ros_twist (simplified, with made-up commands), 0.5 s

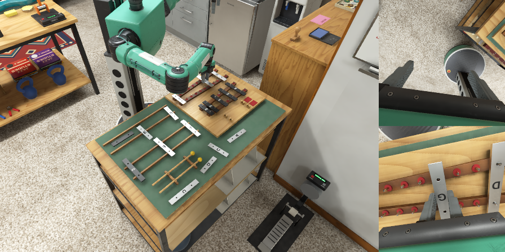R 474 -36 68, 0 0 -100, 46 89 0, 23. L 402 398 310, 0 0 -100, 0 -100 0, 110. Base. Camera 788 -1220 1054, -22 62 -76, 94 33 0

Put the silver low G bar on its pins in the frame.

right_twist: {linear: {x: 0.000, y: -0.001, z: -0.019}, angular: {x: 0.02, y: -0.01, z: 0.02}}
right_gripper: {position: 0.015}
left_twist: {linear: {x: 0.000, y: 0.000, z: 0.000}, angular: {x: 0.00, y: 0.00, z: 0.00}}
left_gripper: {position: 0.110}
cmd_vel: {linear: {x: 0.000, y: 0.000}, angular: {z: 0.000}}
